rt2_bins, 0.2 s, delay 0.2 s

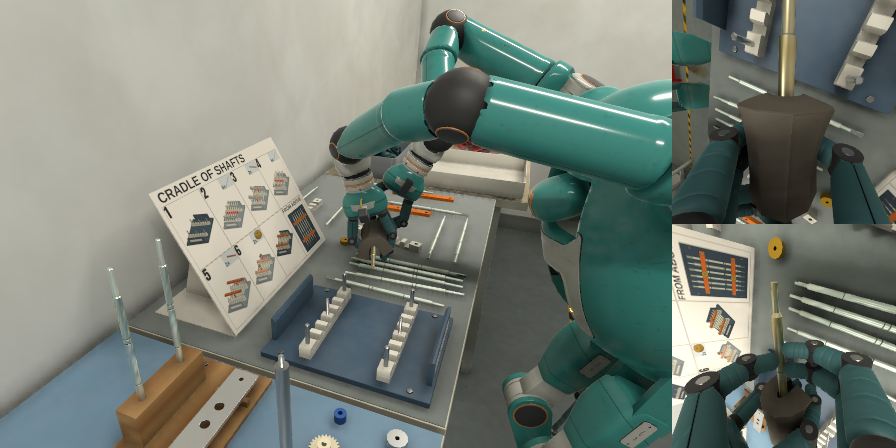R 481 -106 126, 50 5 -86, -86 0 -51, 3, tips 0 -13 130, 12 6 131, -12 7 131. L 472 -27 100, -28 1 -96, 96 -1 -28, 8, tips 0 14 146, 12 -11 147, -12 -11 147. Base. Camera 475 788 554, 9 -90 -43, -99 -11 1

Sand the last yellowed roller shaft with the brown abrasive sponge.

0 128 128 128 128 141 128 255 128 128 128 128 128 128 128 128 128 129 161 128 128 116 128 255 128 128 128 128 128 128 128 128 128 128 128 128
